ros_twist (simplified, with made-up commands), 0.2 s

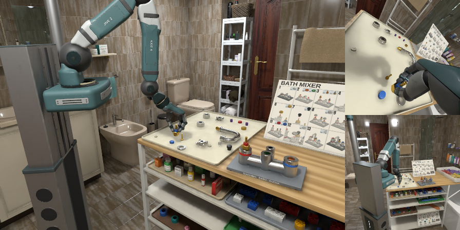R 437 75 959, 0 0 -100, 99 15 0, 13, tips 15 32 124, 23 57 125, 7 61 126. Base. Camera 357 -923 1359, 6 95 -31, 100 -8 -4

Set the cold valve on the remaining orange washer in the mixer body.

twist: {linear: {x: 0.109, y: -0.204, z: 0.032}, angular: {x: 0.04, y: 0.01, z: -0.54}}
gripper: {position: 0.000}
thumb: {thumb_x: -0.002, thumb_y: 0.006, thumb_z: -0.001}
index: {index_x: 0.000, index_y: 0.000, index_z: 0.000}
middle: {middle_x: 0.000, middle_y: 0.000, middle_z: 0.000}
cmd_vel: {linear: {x: 0.000, y: 0.000}, angular: {z: 0.00}}
